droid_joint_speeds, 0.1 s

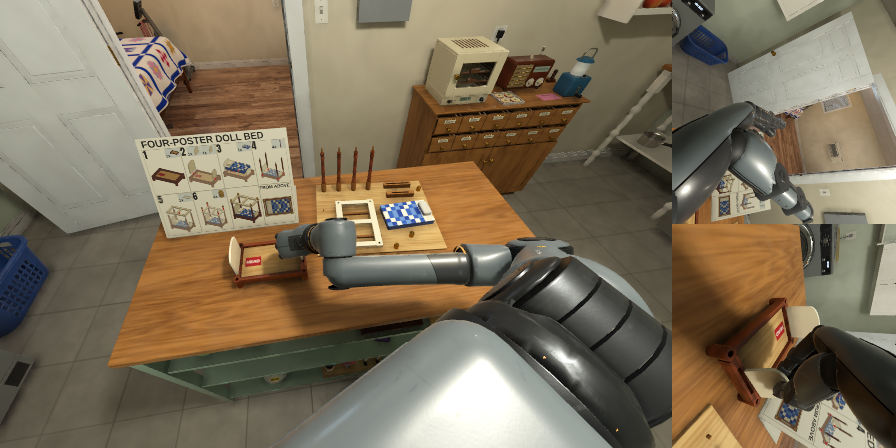R joints 7 57 -45 127 6 -47 -11, 511 -171 100, 60 -33 -73, 38 92 -10, 0, tips 16 38 123, 24 53 125, 6 53 124, -14 43 56. L joints -35 98 84 137 -103 52 -14, 431 153 630, 67 -73 13, -71 -59 39, 96, tips 17 13 122, 29 -106 123, 6 -107 125, -18 -107 121. Torso joints 749. Base. Head -33 50. Camera 115 -41 659, 54 -35 -76, -54 -84 0

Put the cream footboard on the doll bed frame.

[0.00, 0.00, 0.00, -0.01, 0.00, 0.01, 0.00, 1.00, 0.000, 0.000, 0.000, 0.000, 0.000, 0.000, 0.000, 0.000, 0.000, 0.000, 0.000, 0.000, 0.00, 0.00, -0.01, 0.00, 0.00, -0.01, 0.00, 0.00, 0.000, 0.000, 0.000, 0.000, 0.000, 0.000, 0.000, 0.000, 0.000, 0.000, 0.000, 0.000, 0.000, 0.000, 0.000, 0.00, 0.00, 0.00]
